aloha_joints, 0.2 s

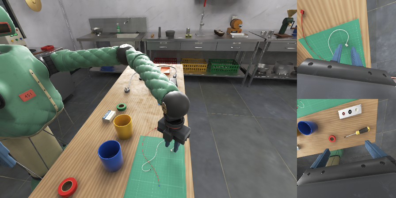R joints -5 121 19 112 122 -89 28, 597 -502 286, 0 0 -100, 0 -100 0, 110. L joints 98 4 -98 64 100 -86 120, 901 -176 34, 0 0 -100, 87 -50 0, 28. Torso joints 506. Camera 884 -542 515, -15 81 -57, 99 16 -3
[1.706, 0.065, -1.704, 1.120, 1.740, -1.509, 2.088, 0.25, -0.086, 2.104, 0.326, 1.946, 2.138, -1.560, 0.486, 1.00, 0.506]

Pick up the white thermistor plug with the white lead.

[1.704, 0.064, -1.707, 1.118, 1.740, -1.507, 2.069, 0.25, -0.086, 2.103, 0.325, 1.947, 2.137, -1.559, 0.486, 1.00, 0.507]
